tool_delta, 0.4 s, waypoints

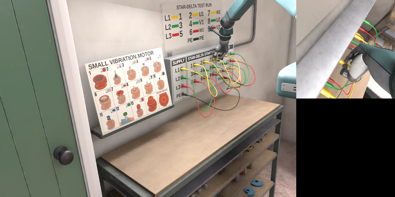R 384 308 1472, -56 82 -14, 62 52 58, 0, tips 16 35 106, 19 54 109, 7 45 63. Camera 1472, -3 33 94, 100 9 0

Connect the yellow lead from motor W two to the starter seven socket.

R510498501500500499500t505526482i506475478m500500500
